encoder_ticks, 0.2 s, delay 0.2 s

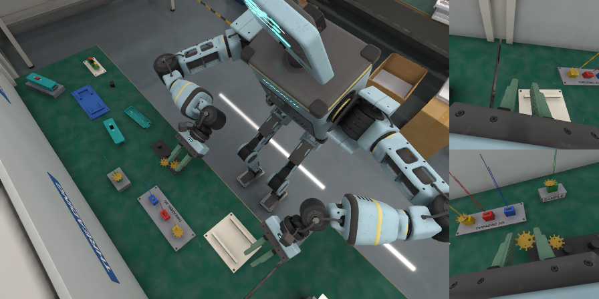R joints 103 30 -82 121 21 -93 -96, 568 -88 878, 81 0 -58, 0 -100 0, 35. L joints 146 71 -121 124 41 -43 -113, 586 309 922, 80 -16 -57, -20 -98 0, 24. Torso joints 330. Base. Camera 768 334 1702, -38 -37 -85, -75 66 6
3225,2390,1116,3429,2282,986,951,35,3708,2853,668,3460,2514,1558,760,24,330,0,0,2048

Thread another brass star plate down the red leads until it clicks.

3302,2255,1164,3277,2353,970,900,0,3708,2853,668,3460,2514,1558,760,24,330,0,0,2048
